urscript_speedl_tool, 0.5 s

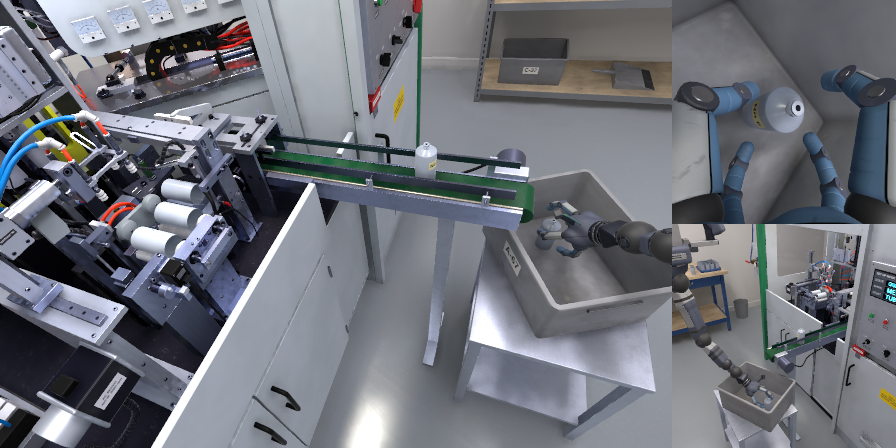R 494 863 669, -19 67 71, 96 0 26, 70, tips 0 -43 147, 57 0 146, 0 43 147, -64 0 146. Base. Camera 1504, -11 74 66, 99 15 0

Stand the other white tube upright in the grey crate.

speedl(in_tool([0.053, -0.021, -0.118, 0.04, 0.01, -0.03]), a=5)
rq_move(135)
set_thumb([0.000, 0.000, 0.000])
set_index([0.000, 0.000, 0.000])
set_middle([0.000, 0.000, 0.000])
set_ring([0.000, 0.000, 0.000])
set_base([0.000, 0.000, 0.000])
